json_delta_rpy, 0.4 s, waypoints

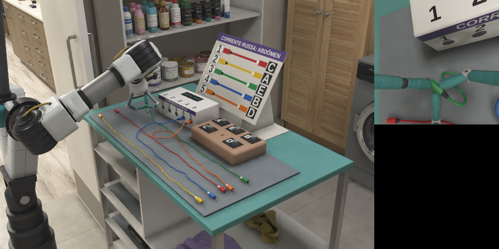R 633 196 46, 36 31 -88, -53 -71 -46, 13, tips 0 -16 166, 11 5 166, -10 5 166. Base. Camera -175 -1384 832, 49 75 -44, 83 -56 -4

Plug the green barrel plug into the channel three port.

{"arm": {"position": {"x": 17.8, "y": -93.8, "z": 4.7}, "rotation": {"roll": 9.3, "pitch": -5.7, "yaw": -26.0}, "grip": 0.00, "thumb": {"thumb_x": 0.0, "thumb_y": 7.7, "thumb_z": -3.9}, "index": {"index_x": -11.5, "index_y": -5.6, "index_z": -5.9}, "middle": {"middle_x": 12.0, "middle_y": -4.0, "middle_z": -6.0}}}
